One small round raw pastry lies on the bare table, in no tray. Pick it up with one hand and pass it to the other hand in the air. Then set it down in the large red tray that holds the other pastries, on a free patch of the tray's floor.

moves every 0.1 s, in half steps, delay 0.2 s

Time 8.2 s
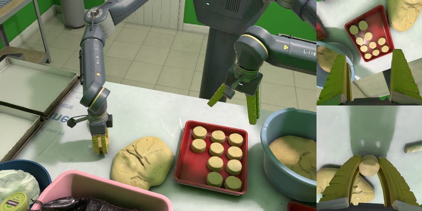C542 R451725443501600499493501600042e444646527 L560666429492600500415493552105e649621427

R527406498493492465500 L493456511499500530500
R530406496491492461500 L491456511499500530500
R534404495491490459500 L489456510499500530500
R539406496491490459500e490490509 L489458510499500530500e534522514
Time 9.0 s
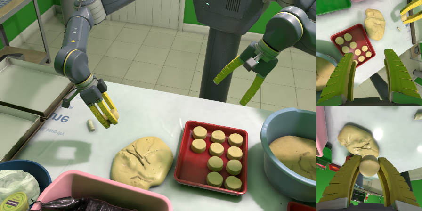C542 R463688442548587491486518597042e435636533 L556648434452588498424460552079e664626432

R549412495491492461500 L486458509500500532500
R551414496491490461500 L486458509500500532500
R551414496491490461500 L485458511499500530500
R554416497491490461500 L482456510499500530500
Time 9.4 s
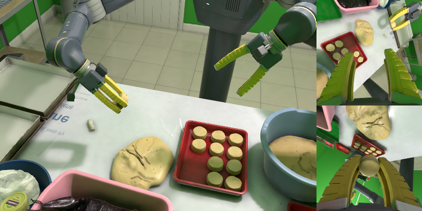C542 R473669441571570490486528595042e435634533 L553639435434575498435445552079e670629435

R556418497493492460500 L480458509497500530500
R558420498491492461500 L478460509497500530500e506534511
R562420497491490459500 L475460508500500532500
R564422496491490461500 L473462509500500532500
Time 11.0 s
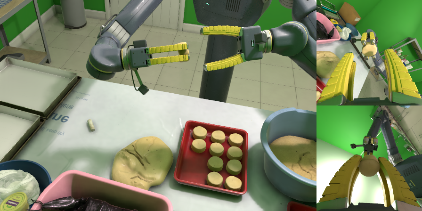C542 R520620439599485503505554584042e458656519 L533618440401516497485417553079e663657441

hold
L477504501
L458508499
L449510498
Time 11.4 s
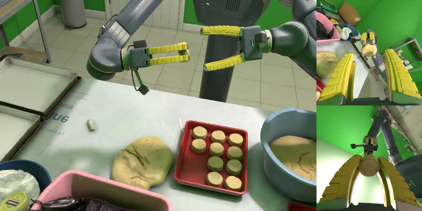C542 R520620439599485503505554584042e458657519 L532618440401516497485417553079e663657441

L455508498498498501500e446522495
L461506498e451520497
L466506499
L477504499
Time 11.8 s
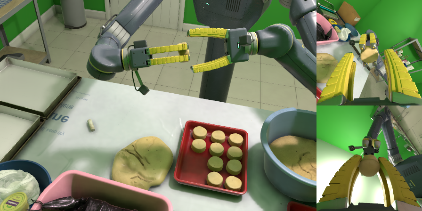C542 R520620439599485503505554584042e458657519 L522620439401515496485417554079e652661439

L483504499
L489502499
hold
hold
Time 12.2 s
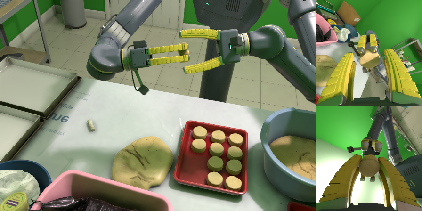C542 R520620439599485503505554584042e458657519 L517621439401516496485417554079e646663439

L502500499500500500463
L500500500
hold
hold
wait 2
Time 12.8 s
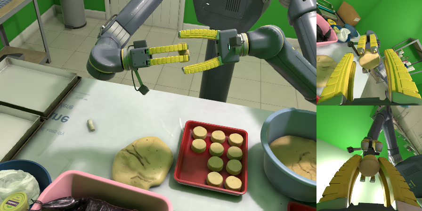C542 R520620439599485503505554584042e458657519 L517621439401516496485417554076e645663439

hold
hold
hold
hold
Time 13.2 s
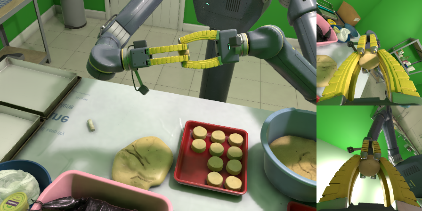C542 R520620439599485503505554584042e458657519 L517621439401516496485417554043e645663439

R500500500500500500530
hold
hold
hold
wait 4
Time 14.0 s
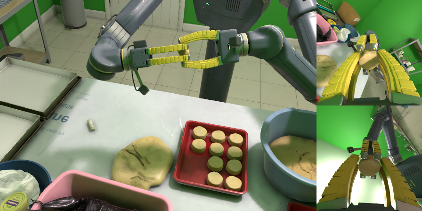C542 R520620439599485503505554584062e458657519 L517621439401516496485417554043e645663439

hold
hold
R470504499 L527504500
R440510497 L552510498499502498500
R415514496 L561526493496506489500
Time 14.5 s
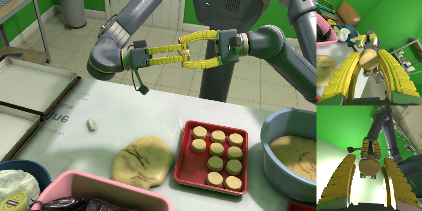C542 R520620439599485504505554584073e458657519 L517621439401515496485417554043e645663439

R408516496500500500537 L551542490491514478500
R406516495 L540556487487518473500e552458498
R415512496500498500500 L531564486486520471500e532468496
R431510495 L524570484486520469500
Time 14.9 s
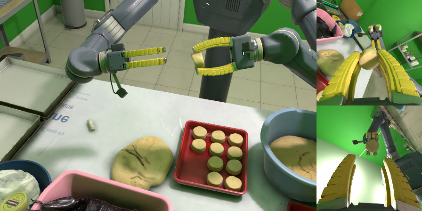C542 R502623439599485503506553584073e453652521 L529628438403526501480422559043e659657440

R446508497500500500500 L519572481486518469497
R472504499 L515572482486518469496
L511574484486518469508
L510572484486518469500
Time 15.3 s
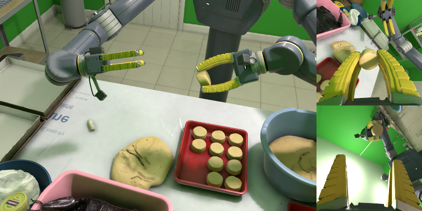C542 R488625438599484503506553584110e450644520 L534642434412546510473433570043e664652439

L508574485485520467500
L506574485485520467500
L504574486486518469500
L504574486486518469500e460500488
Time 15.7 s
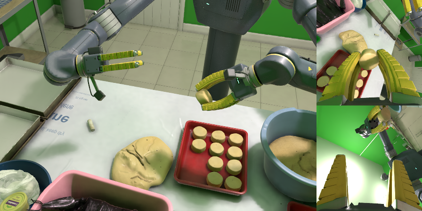C542 R488625438599484503506553584110e450644519 L536658431426565516471448580042e661648437

L503572484484518470500
L501574485484518470500
L502572487484518470500
L502572487486518469500
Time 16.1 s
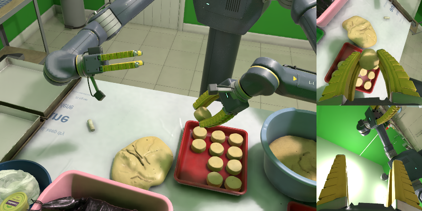C542 R488625438599484503506553584110e450644519 L536673428444581517473463589042e653648434

L500574487486518469500
L500574487484518470500
R498500501 L501574489484518470500
L501572489484518470500
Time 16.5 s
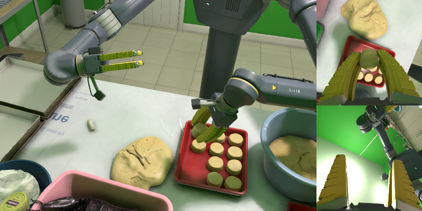C542 R488625438599484503506553584110e450644519 L536689425464592514479478595042e643648432

L499572490486518469500
L499570492486516469500e440516503
L500568494484516471500
L501564497489512480500
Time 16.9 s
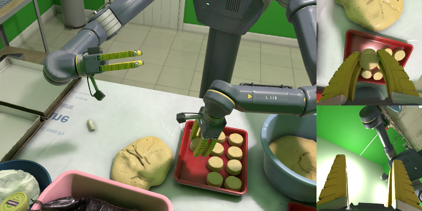C542 R488625438599484503506553584110e450644519 L536704423487599507489492599042e631649431

L501556497494506487500
L501534497496502495500
hold
L498500501
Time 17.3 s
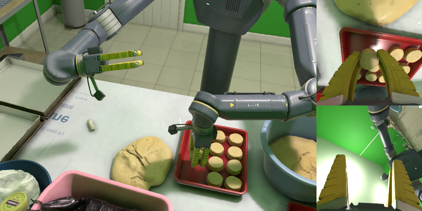C542 R488625438599484503506553584110e450644519 L537717422500600501496499600042e622654432

hold
hold
hold
L500522500
L500544500
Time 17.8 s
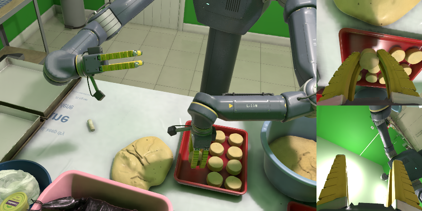C542 R488625438599484503506553584110e450644519 L536718422500600500496500600042e622655433

L501552502
L500542500
L502532499
L502524499
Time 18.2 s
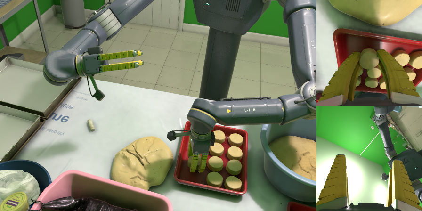C542 R488625438599484503506553584110e450644519 L536725422500600500496500600042e621659435

hold
L500504500
hold
hold
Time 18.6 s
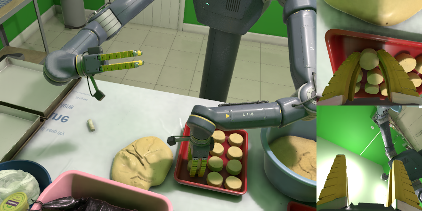C542 R488625438599484503506553584110e450644519 L537730422500600500496500600042e621661436

L500500500500500500522
hold
hold
hold
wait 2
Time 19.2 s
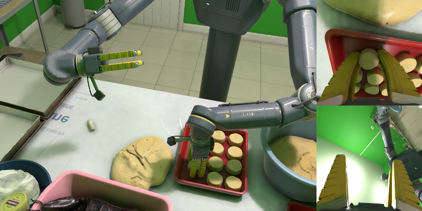C542 R488625438599484503506553584110e450644519 L537730422500600500496500600052e621662436

L498496501
L498476501
L500454500
L502430499
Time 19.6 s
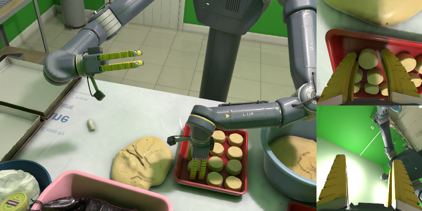C542 R488625438599484503506553584110e450644519 L536729422500600500496500600065e621661436

L502414499500500500540
L500404500500500500540
L500406500502500499540e499444479
L500416500502500499540
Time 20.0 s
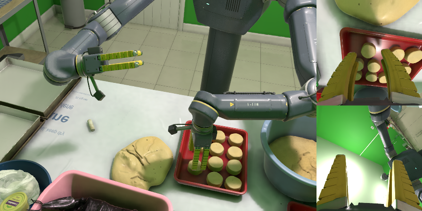C542 R488625438599484503506553584110e450644519 L537714422499600499496501600065e623654432

L500434500502500499540
L500462500501502497539
hold
L498498501500500500500
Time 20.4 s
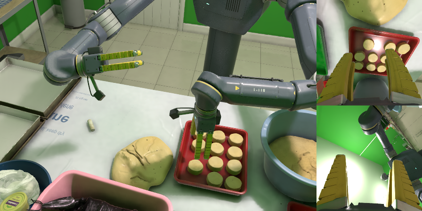C542 R488625438599484503506553584110e450644519 L537698422499600500496500600090e623643428

hold
hold
hold
hold
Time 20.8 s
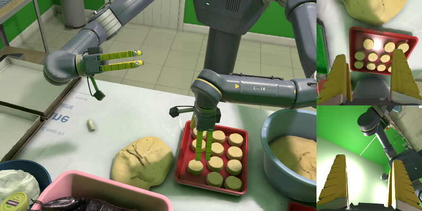C542 R488625438599484503506553584110e450644519 L537697422500600500496500600110e623641428

hold
hold
hold
hold
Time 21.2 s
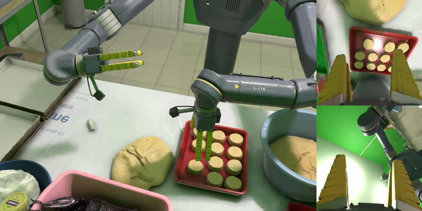C542 R488625438599484503506553584110e450644519 L537697422500600500496500600110e623641428

hold
hold
hold
hold
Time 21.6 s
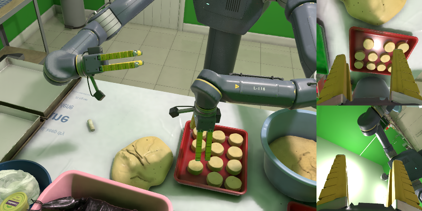C542 R488625438599484503506553584110e450644519 L537697422500600500496500600110e623641428

done
